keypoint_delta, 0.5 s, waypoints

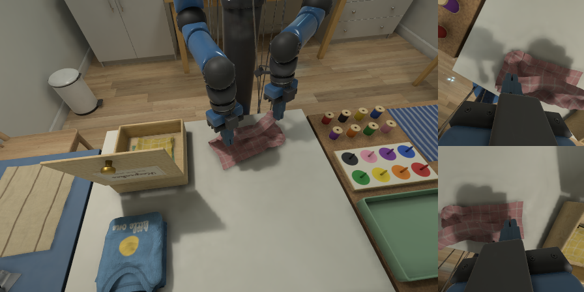R 9 509 387, 9 98 -15, -85 -1 -53, 2. L 184 510 491, 9 98 -15, -85 0 -53, 2. Base. Camera 609, -3 81 58, 100 4 0

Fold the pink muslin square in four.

R468478529511497492504497488 L466478535504498488512497493 B500500500
